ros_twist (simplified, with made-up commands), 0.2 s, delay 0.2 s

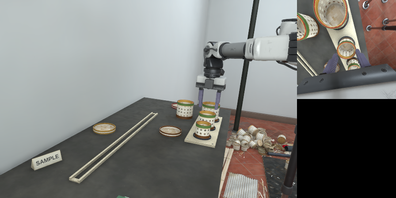R 529 100 108, -1 0 -100, -100 9 1, 55. Base. Camera 434 1045 357, 35 -90 -25, -93 -37 5

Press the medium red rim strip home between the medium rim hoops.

twist: {linear: {x: -0.043, y: 0.001, z: 0.152}, angular: {x: 0.00, y: 0.00, z: 0.00}}
gripper: {position: 0.095}
cmd_vel: {linear: {x: 0.000, y: 0.000}, angular: {z: 0.00}}
